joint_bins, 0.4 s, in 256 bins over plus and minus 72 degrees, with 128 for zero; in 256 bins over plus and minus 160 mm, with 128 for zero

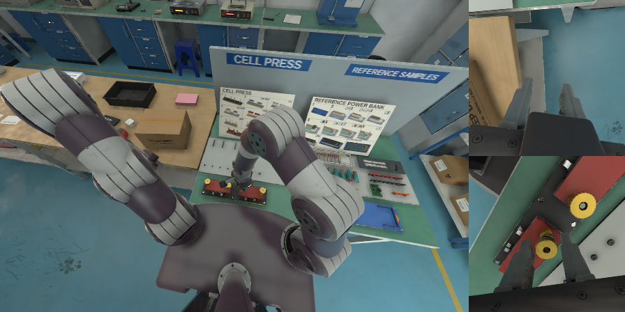R joints -44 26 32 111 -3 11 90, 284 25 916, 1 -1 -100, 68 73 0, 37. L joints 54 34 -8 138 -146 -19 -11, 269 411 990, 15 -10 -98, -96 23 -17, 39. Torso joints 778. Base. Camera 9 14 1639, 52 9 -85, 16 -99 0

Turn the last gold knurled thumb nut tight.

128 129 126 130 127 126 41 101 128 128 128 128 128 128 128 106 128 128 128 128
